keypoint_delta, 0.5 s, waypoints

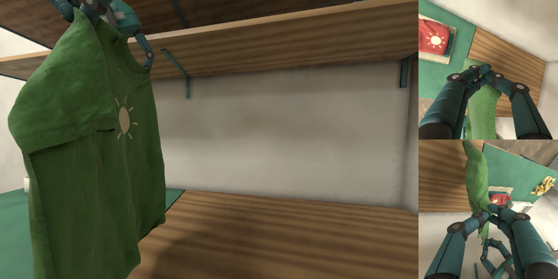R -157 -150 178, -28 87 41, -96 -23 -15, 0, tips 0 -6 146, 12 6 147, -12 7 148. L -174 -152 380, 29 85 44, 94 -34 3, 0, tips 0 3 144, 12 -5 146, -12 -3 146. Base. Head 11 3. Camera 310, 0 5 100, 100 0 0

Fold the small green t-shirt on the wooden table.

R444501514496508479497504488t500530481i500479488m500474486 L489502512501505486501502494t500476484i500520489m500518490 B500500500
